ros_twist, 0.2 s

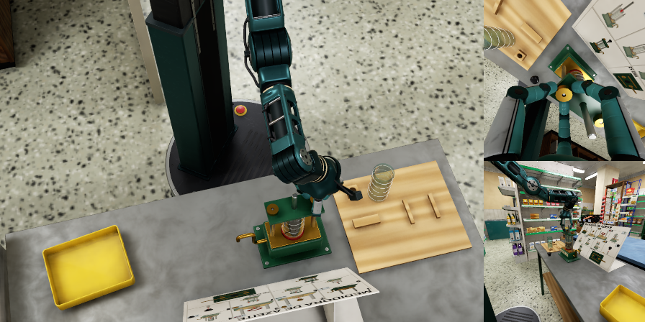R 413 -377 222, 0 0 -100, -63 -78 0, 28, tips 0 -22 151, 20 11 151, -19 11 151. Base. Camera 599 -1050 1668, -23 42 -88, 90 42 -4

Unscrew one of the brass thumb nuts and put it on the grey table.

twist: {linear: {x: -0.001, y: 0.003, z: -0.002}, angular: {x: 0.01, y: 0.02, z: -2.06}}
gripper: {position: 0.030}
thumb: {thumb_x: 0.000, thumb_y: 0.000, thumb_z: 0.000}
index: {index_x: 0.003, index_y: 0.005, index_z: 0.000}
middle: {middle_x: -0.004, middle_y: 0.005, middle_z: 0.001}
cmd_vel: {linear: {x: 0.000, y: 0.000}, angular: {z: 0.00}}
